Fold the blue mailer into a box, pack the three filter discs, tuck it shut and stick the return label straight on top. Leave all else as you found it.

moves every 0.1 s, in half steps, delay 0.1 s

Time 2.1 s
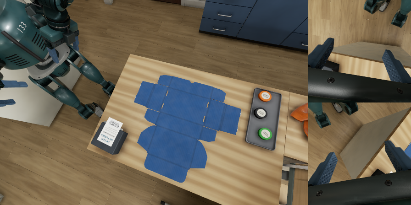C570 R361612302520585548577456545084e280580262 L399613341453585474534544583086e434582426

R561510480587554484500e456584480 L527510451477446588500e516590555
R561512470584560490500e461578488 L538512449482442584500
R560514462584564494500e458568496 L545514450488438583500
R559520454581566499500 L553518451495434580500
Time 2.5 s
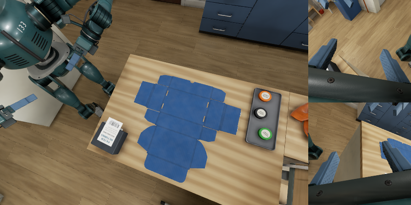C570 R374615298555539574576440475080e271598257 L406615330431537438464557574080e438601437

R558526448576568505500 L561524454499430579500
R555536441573572512500 L569532457505426576500
R551542439568574520500 L572540460512426570500
R545548440561572527500 L570546465519428563500
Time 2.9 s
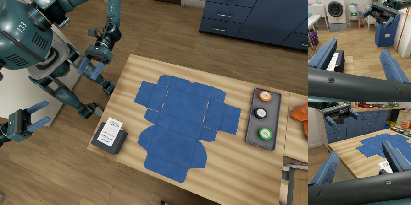C570 R387621286587507549549477416080e265610257 L420622321461505408410518539080e436614446

R538552443554570532500 L566552473526428558500
R528552447546568535500e525494491 L561552482531432551500e508490485
R519552450537566540500e538478489 L554552491539434542500e513474467
R511552453527562548500e556462490 L549554499548438531500e517456452
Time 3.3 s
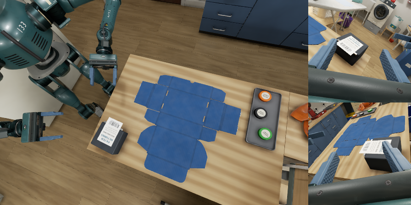C570 R394632273598520504500520402080e267613256 L434633316508517402404474488080e436617445

R502554458520558555500 L543554508557442524500e517442438
R491548466515552567500 L534548519566450519500e512428427
R484538473512546572500 L523536523574458517500e507424410
R482526487516534573500 L515526524576470519500e499432407
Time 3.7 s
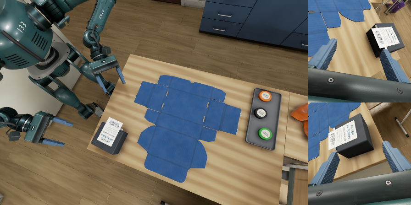C570 R394644265570566471447519418080e286598255 L443644319538565434427478436080e440601428

R486514496521522566500 L504512517567482524500e493444418
R492502503516512541500 L497502510540492518500
R497500504 L495500503515498508500
hold
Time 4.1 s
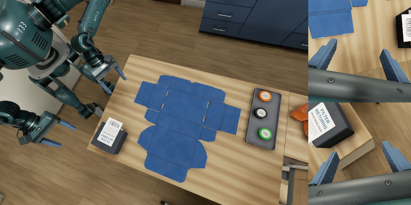C570 R392645264543586472434509425080e297591257 L443646322533586461434491425080e439594417

R500500500500500500500
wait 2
B500501500
B499503499
B498506498
